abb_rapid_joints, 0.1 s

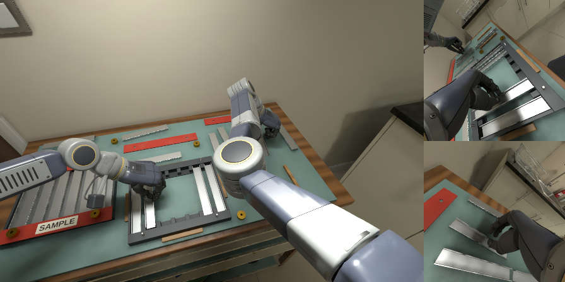R joints -22 76 78 30 -110 -80 86, 658 -249 904, 0 0 -100, 4 -100 0, 10, tips 15 34 124, 24 59 125, 7 59 126, -10 40 66, -22 39 60. L joints 57 86 -107 101 109 -46 -47, 429 143 912, 2 2 -100, -19 98 1, 0, tips 14 -40 124, 24 -52 125, 6 -53 125, -10 -43 56, -22 -42 51. Torso joints 594. Base. Camera 115 -5 1456, 69 -6 -72, -8 -100 0
T_ROB_R: MoveAbsJ [-22.4,76.1,77.9,30.0,-109.9,-79.5,86.4], vmax, fine, tool0;
T_ROB_R: g_MoveTo 9.9;
T_ROB_R: Set_thumb [15.2,34.2,124.5];
T_ROB_R: Set_index [24.1,59.3,125.4];
T_ROB_R: Set_middle [6.7,59.0,125.8];
T_ROB_R: Set_ring [-9.8,40.1,65.9];
T_ROB_R: Set_little [-21.5,39.3,59.5];
T_ROB_L: MoveAbsJ [57.4,86.1,-106.6,101.2,108.7,-45.6,-47.4], vmax, fine, tool0;
T_ROB_L: g_MoveTo 0.0;
T_ROB_L: Set_thumb [14.5,-40.0,124.2];
T_ROB_L: Set_index [24.1,-52.4,125.4];
T_ROB_L: Set_middle [5.6,-52.8,124.7];
T_ROB_L: Set_ring [-10.0,-43.1,55.9];
T_ROB_L: Set_little [-21.8,-41.6,50.7];
Set_torso [594.4];
Set_base [0.0,0.0,0.0];

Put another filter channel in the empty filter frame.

T_ROB_R: MoveAbsJ [-21.9,75.1,77.7,28.8,-109.4,-78.9,87.6], vmax, fine, tool0;
T_ROB_R: g_MoveTo 10.1;
T_ROB_R: Set_thumb [15.2,33.7,124.6];
T_ROB_R: Set_index [24.1,59.4,125.4];
T_ROB_R: Set_middle [6.7,58.9,125.8];
T_ROB_R: Set_ring [-9.9,40.0,65.5];
T_ROB_R: Set_little [-20.9,39.3,58.9];
T_ROB_L: MoveAbsJ [57.4,85.5,-107.0,100.9,108.2,-45.3,-47.6], vmax, fine, tool0;
T_ROB_L: g_MoveTo 0.2;
T_ROB_L: Set_thumb [15.7,-51.7,120.6];
T_ROB_L: Set_index [22.7,-47.0,123.4];
T_ROB_L: Set_middle [5.9,-48.1,123.0];
T_ROB_L: Set_ring [-10.1,-43.4,55.8];
T_ROB_L: Set_little [-21.1,-40.7,51.4];
Set_base [-0.2,0.2,0.0];
